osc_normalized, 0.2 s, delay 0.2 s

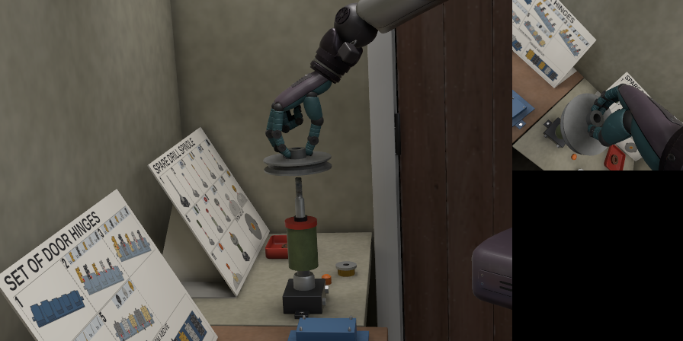R 493 185 292, 0 0 -100, 60 80 0, 23, tips 15 28 124, 24 66 125, 6 67 125, -10 43 56, -22 42 51. Base. Camera -562 1080 559, 78 -59 -21, -61 -79 -7

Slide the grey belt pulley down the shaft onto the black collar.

[-0.003, 0.001, -0.115, 0.000, 0.000, 0.000, 0.82, 0.000, 0.000, 0.000, 0.000, 0.000, 0.000, 0.000, 0.000, 0.000, 0.000, 0.000, 0.000, 0.000, 0.000, 0.000, 0.000, 0.000, 0.000]
